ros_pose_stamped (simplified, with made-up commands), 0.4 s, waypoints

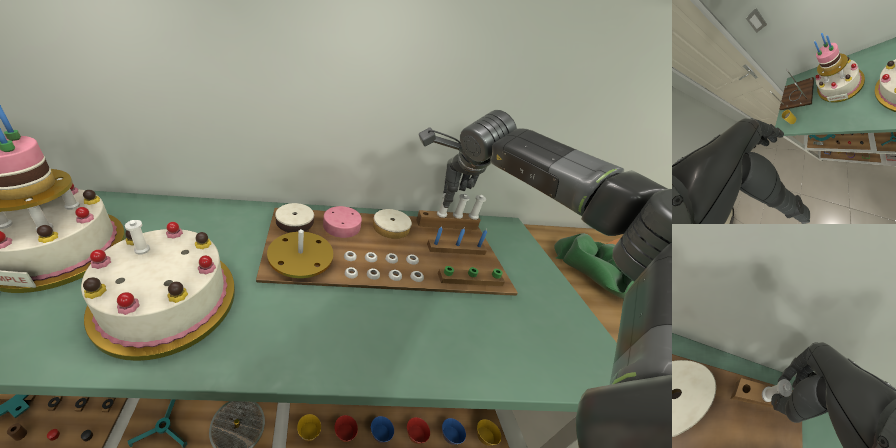R 516 -673 86, 0 0 -100, 65 -76 0, 5, tips 15 32 125, 16 61 126, 6 43 75, -10 40 66, -21 39 59. L 462 371 356, 0 0 -100, -100 0 0, 96, tips 15 12 123, 21 -106 124, 4 -106 125, -13 -107 122, -28 -104 102. Base. Head -35 30. Camera 139 -53 477, 64 -50 -59, -57 -82 8
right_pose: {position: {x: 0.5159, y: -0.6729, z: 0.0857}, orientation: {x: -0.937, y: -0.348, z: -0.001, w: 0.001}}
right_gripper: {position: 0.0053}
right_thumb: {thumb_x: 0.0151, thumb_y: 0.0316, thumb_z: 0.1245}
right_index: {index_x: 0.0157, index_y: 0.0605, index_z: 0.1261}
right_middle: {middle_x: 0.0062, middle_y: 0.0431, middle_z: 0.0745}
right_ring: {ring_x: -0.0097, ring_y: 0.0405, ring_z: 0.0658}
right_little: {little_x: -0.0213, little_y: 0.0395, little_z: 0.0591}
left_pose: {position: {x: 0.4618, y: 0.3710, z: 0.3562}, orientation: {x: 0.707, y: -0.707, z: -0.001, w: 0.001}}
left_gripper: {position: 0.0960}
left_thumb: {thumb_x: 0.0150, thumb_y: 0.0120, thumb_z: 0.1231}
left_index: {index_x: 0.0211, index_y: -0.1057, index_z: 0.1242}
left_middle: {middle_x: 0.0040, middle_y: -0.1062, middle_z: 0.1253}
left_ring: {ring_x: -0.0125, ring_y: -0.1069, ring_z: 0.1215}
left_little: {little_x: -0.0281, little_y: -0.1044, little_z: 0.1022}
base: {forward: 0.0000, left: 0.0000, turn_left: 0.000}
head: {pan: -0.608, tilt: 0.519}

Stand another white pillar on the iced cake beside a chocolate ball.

right_pose: {position: {x: 0.5160, y: -0.6731, z: 0.1012}, orientation: {x: -0.937, y: -0.348, z: -0.001, w: 0.001}}
right_gripper: {position: 0.0000}
right_thumb: {thumb_x: 0.0151, thumb_y: 0.0404, thumb_z: 0.1216}
right_index: {index_x: 0.0167, index_y: 0.0509, index_z: 0.1230}
right_middle: {middle_x: 0.0062, middle_y: 0.0431, middle_z: 0.0715}
right_ring: {ring_x: -0.0097, ring_y: 0.0405, ring_z: 0.0628}
right_little: {little_x: -0.0213, little_y: 0.0395, little_z: 0.0562}
base: {forward: -0.0002, left: -0.0001, turn_left: 0.000}
